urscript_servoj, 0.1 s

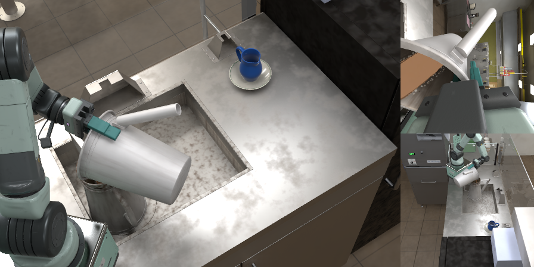R joints -8 27 18 134 -56 94 78, 271 -108 347, -18 -95 -25, -5 -24 97, 17. Camera -336 -557 1385, 52 20 -83, 25 -97 -8
servoj([-0.1360, 0.4648, 0.3131, 2.3451, -0.9754, 1.6339, 1.3610])
rq_move(210)

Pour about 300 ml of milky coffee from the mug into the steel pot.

servoj([-0.1479, 0.4775, 0.3099, 2.3387, -0.9749, 1.6602, 1.3712])
rq_move(255)
